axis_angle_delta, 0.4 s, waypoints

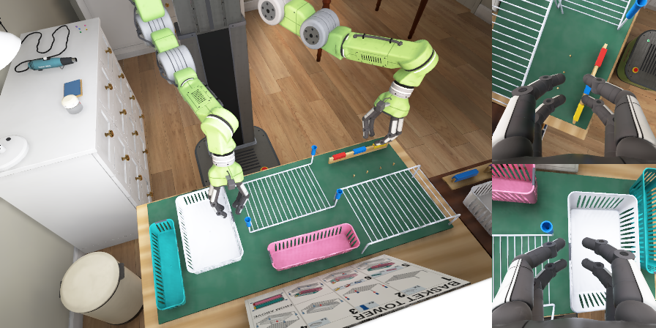R 640 -131 112, 45 -13 -88, 0 -99 14, 23, tips 18 -20 147, 18 20 147, -18 20 147, -18 -19 146. L 557 375 135, 19 -33 -92, -94 -34 -7, 25, tips 19 20 147, 18 -20 146, -18 -20 146, -18 20 147. Base. Camera 1053 -143 870, -58 11 -80, 28 96 -8

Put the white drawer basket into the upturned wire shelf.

right position: 0.2 0.0 -4.3; gripper: 2.4; thumb: 0.0 0.2 0.0; index: 0.0 -0.1 0.0; middle: 0.0 -0.1 0.0; ring: 0.0 0.1 0.0
left rotation: 0.71 0.69 -0.12 0.1; gripper: 2.5; thumb: 0.0 0.1 0.0; index: 0.0 0.0 0.0; middle: 0.0 0.1 0.0; ring: 0.0 0.0 0.0
base: 0.0 0.0 0.0
